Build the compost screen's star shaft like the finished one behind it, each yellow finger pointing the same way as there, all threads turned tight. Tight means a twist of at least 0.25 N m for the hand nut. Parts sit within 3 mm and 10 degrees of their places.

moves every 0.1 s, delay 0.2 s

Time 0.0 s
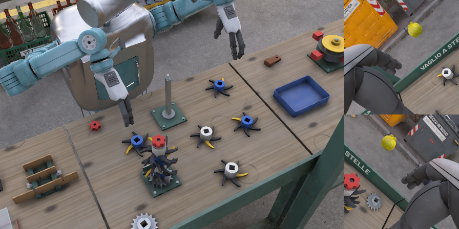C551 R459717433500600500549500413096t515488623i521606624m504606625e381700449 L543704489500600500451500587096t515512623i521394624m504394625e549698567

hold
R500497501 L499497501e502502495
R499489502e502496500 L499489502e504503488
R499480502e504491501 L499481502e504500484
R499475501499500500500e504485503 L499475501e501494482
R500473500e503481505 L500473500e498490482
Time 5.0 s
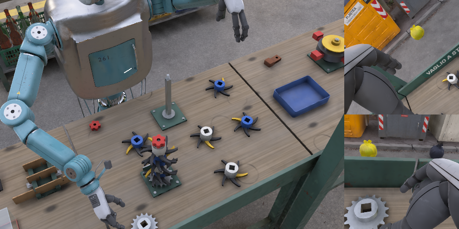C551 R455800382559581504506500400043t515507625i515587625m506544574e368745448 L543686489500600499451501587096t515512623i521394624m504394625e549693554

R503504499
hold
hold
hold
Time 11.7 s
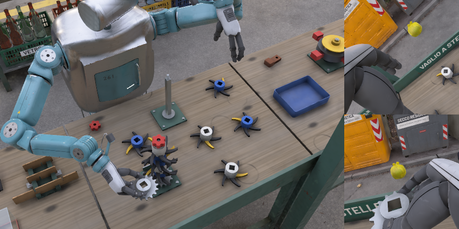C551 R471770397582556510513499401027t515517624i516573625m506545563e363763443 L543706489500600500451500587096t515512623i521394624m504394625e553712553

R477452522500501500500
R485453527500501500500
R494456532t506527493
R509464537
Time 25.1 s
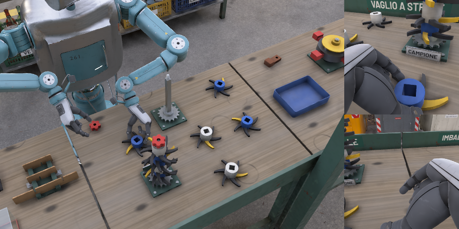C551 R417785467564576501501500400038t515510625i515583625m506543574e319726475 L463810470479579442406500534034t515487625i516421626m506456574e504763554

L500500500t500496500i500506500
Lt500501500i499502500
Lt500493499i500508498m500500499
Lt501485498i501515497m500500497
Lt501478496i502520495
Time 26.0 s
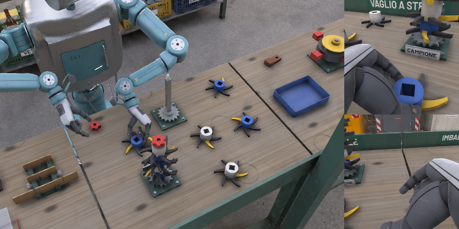C551 R417785467564576501501500400038t515510625i515583625m506543574e319726475 L463811470479579442406500534027t515484624i515428625m506456570e503764553

L501470502500510500500e514478509
L501467505500516500500m500500497e519476516
L501466508500519500500e521477521
L501465509500519500500m500500497e520477524
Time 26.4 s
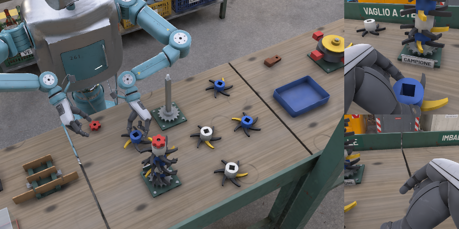C551 R417785467565576501501500400038t515510625i515583625m506543574e319725475 L463801471473579445410500544027t514484624i516428626m506456567e506758555

L501465510500519500500e517477524
L500464511500519500500e515477524
L500466511500520500500t503478496m500499499e513478523
L500466510500520500500e511478522
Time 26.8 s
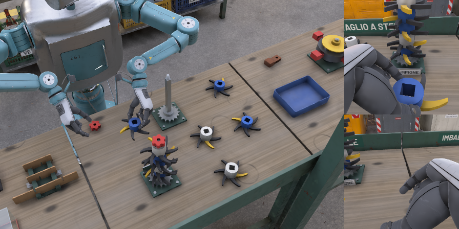C551 R417785467565576501501500400038t515510625i515583625m506543574e319725475 L462786475459579455426500567027t514484624i516428626m506456564e514748565

L500465510500519501500e508480520
L501465511500519501500e506481519
L502466511500520500500
L503466510500519500500
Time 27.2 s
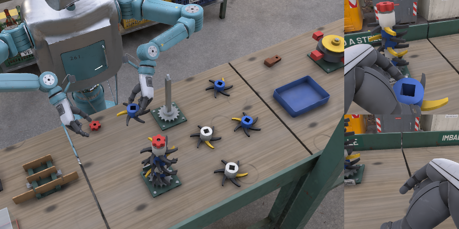C551 R417785467565576501501500400038t515510625i515583625m506543574e319726475 L462771480447579468449500586028t515484624i516428626m506455563e519739574

L503465510500519500500
L505466510500520500500
L509467509500520500500
L514470508500520500500
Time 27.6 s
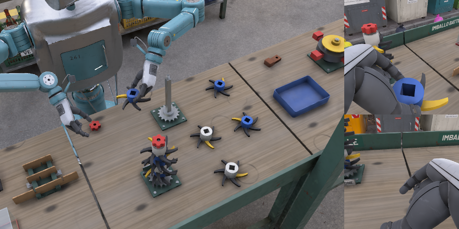C551 R417785467564576501501500400038t515510625i515583625m506543574e319726475 L463756485440579484475500597028t515484624i516428626m506455563e520733580

L521476506501520500500
L528483504501520500500
L532490507500520500500
L532496511499520500500
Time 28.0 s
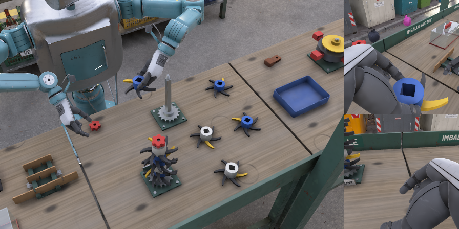C551 R417785467564576501501500400038t515510625i515583625m506543574e319726475 L469745489438579500500500600028t515484624i516428626m506455563e520732578

L531499515499520500500e497501492
L528501519500519500500e497499492
L526502521500519500500e497498492
L523504521500518500500e497498491
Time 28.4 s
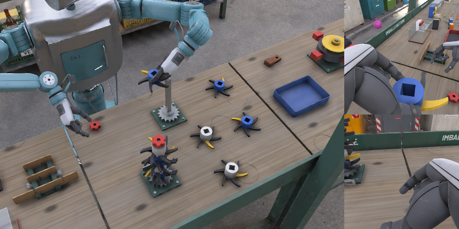C551 R417785467564576501501500400038t515510625i515583625m506543574e319726475 L484743495441578520533501595028t515484624i516428626m506455563e519734574

L519504517500515499500e496501492
L513502513501511499500e496500494
L506501508
hold
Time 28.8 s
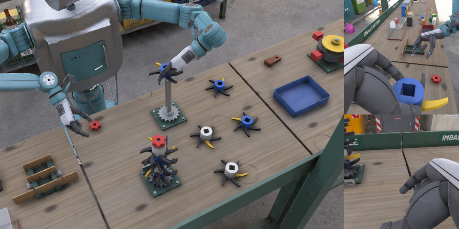C551 R417785467564576501501500400038t515510625i515583625m506543574e319726475 L493744503447578532552501585028t515484624i516428626m506455563e517734571

hold
hold
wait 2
L500505500500499500500
L500510500500498499500
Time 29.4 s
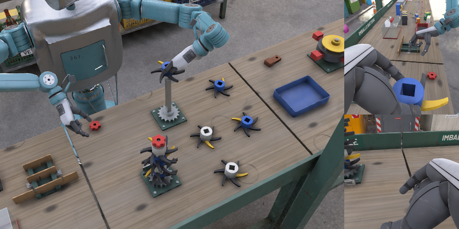C551 R417785467564576501501500400038t515510625i515583625m506543574e319726475 L495744505449578535556500583028t515484624i516428626m506455563e517734570

L501514500500498499500
L500516500
L500518500
L500518499
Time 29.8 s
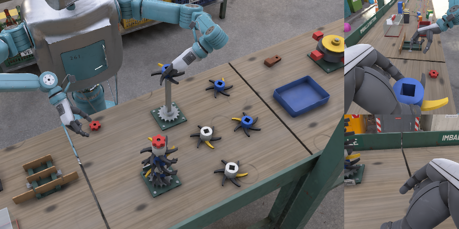C551 R417785467564576501501500400038t515510625i515583625m506543574e319726475 L495748505449579534555499584028t515484624i516428626m506455563e518735572

L500523500
L500529500
L501536500e502515507
L501541500e502515506
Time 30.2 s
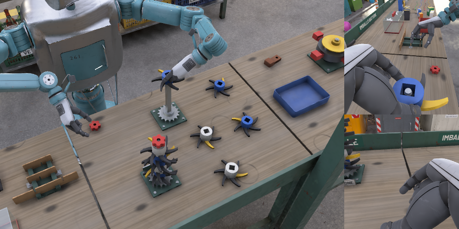C551 R417785467564576501501500400038t515510625i515583625m506543574e319726475 L495756505449579534555500584027t515484624i516428626m506455563e519740573

L500543500e501517505
L500543500e500518504
L500542500e499517503
L500542500e498517502
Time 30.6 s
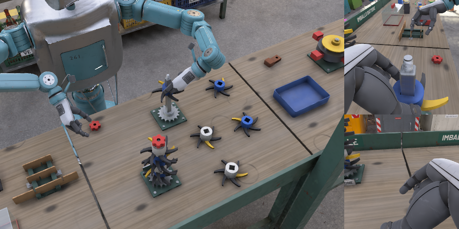C551 R417785467564576501501500400038t515510625i515583625m506543574e319726475 L495773505449579534555499584027t515484624i516428626m506455563e520747576

L500540500e498516500
L500536500
L500527500
L500518500t501484497i501516496
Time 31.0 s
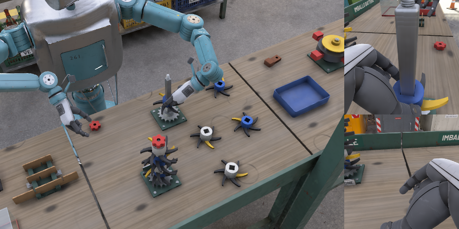C551 R417785467564576501501500400038t515510625i515583625m506543574e319726475 L495792505449579534555500584027t515484624i516428626m506455563e519754576

L500508500t500494499i500505499
Lt500501500i500499500
Lt500501500i501499500
Lt500502500i500498500
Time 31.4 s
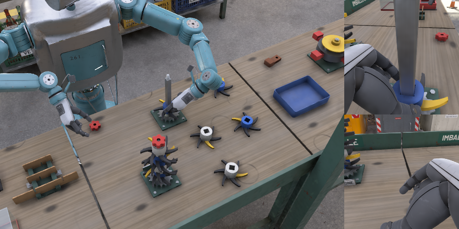C551 R417785467564576501501500400038t515510625i515583625m506543574e319726475 L495800505448579534555500584028t515485624i515427626m506455563e518758576

Lt500502500i500498500
Lt500505500i500493500m500500502
Lt500506500i500491500m500501506
Lt500503500i500494500m500500506
Lt500499500m500500506
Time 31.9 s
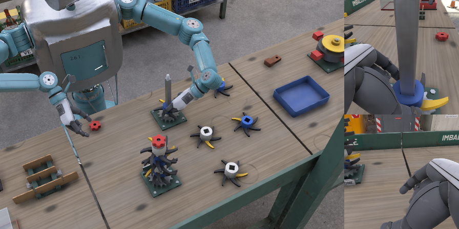C551 R417785467564576501501500400038t515510625i515583625m506543574e319726475 L495800505449579534555499584034t515488624i516423626m506455563e518758576

Lt500499500m500500505
Lt500499500m500501504
Lm500501503
Lm500500502
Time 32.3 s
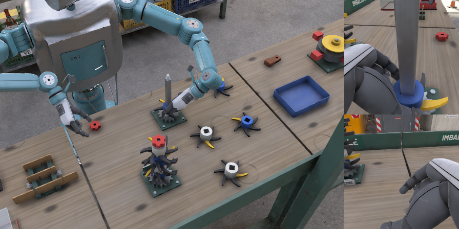C551 R417785467564576501501500400038t515510625i515583625m506543574e319726475 L495800505449579534555499584039t515490624i515417626m506456572e518758576

hold
R500498500 L500499500
R500488499 L501489500
R500475499 L501476499
R500463500 L501463499
R500457501e492474511 L501453499e503479499
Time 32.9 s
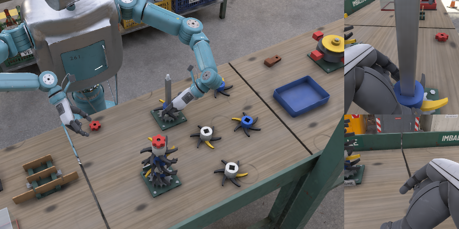C551 R417783467564576501501500400038t515510625i515583625m506543574e318725475 L495798505449579534555499584039t515490624i515417626m506456574e518757576

R500461500 L502448499e502476497
R500470500 L502447499e500476495
R500484500 L502447498e499476492
L502446498
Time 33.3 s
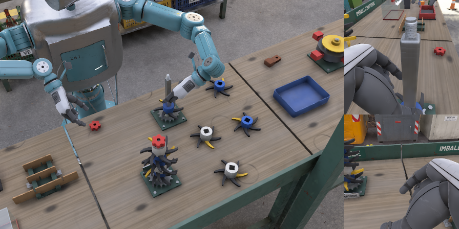C551 R417766467564576501501500400038t515510625i515583625m506543574e315715479 L495779504449579534555500584039t515490624i515417626m506456574e519749576

L502447499
L502447501
L503451508
L506461517
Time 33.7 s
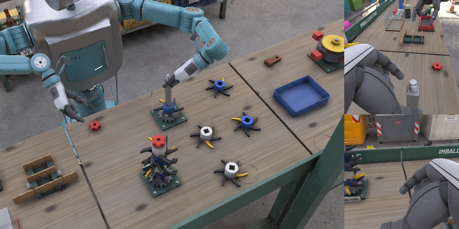C551 R417762467564577501501500400038t515510625i515583625m506543574e314713481 L497756504449579534554500584039t515490624i515417626m506456574e518739572

L508488530e510496526
L509515540
L509529544500500501500
L508532543
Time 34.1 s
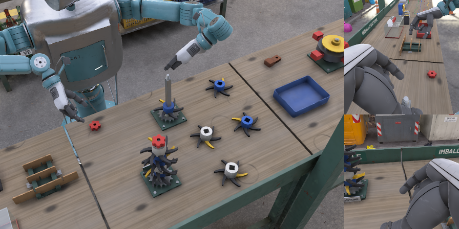C551 R416762467564576501501500400038t515510625i515583625m506543574e314713481 L498741509449579534555500584038t515490624i515417626m506456574e519733576

L507531541
L507529538
L506524531
L505517522
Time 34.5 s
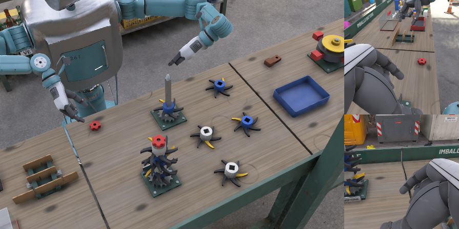C551 R417762467564576501502500400038t515510625i515583625m506543574e314713481 L502754530448579533554500584038t515490624i515417626m506456574e524741597

L503509511
hold
hold
hold
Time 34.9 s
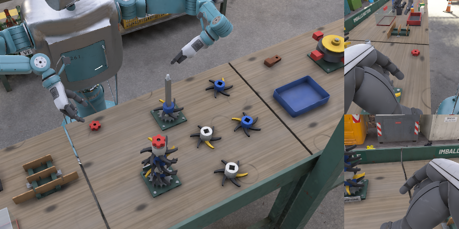C551 R417762467564576501501500400038t515510625i515583625m506543574e314713481 L504762540448579533554500584038t515490624i515417626m506456574e524743608

B502503502
L500500500 B508510509
B515520519
B521531529
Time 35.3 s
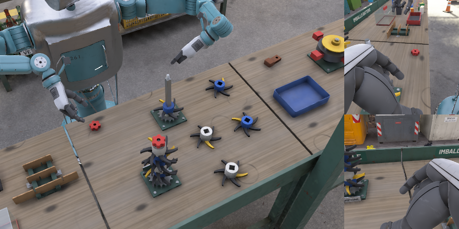C551 R417762467565576501502500400038t515510625i515583625m506543574e315713480 L504762540448579534554500584038t515490624i515417626m506456574e524743608

B527539537
B531546543
B533550547
B534551548
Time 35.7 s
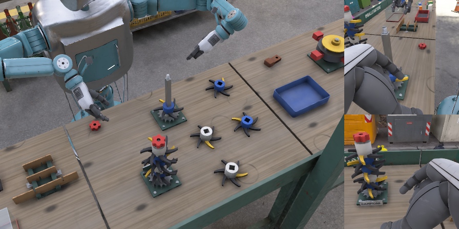C551 R438762468564576505508500400038t515510625i515583625m506543574e340713473 L520762546446579530549500587038t515490624i515417626m506456574e538743618

L500500501 B533550547
B531547544
B528541538
B523533531
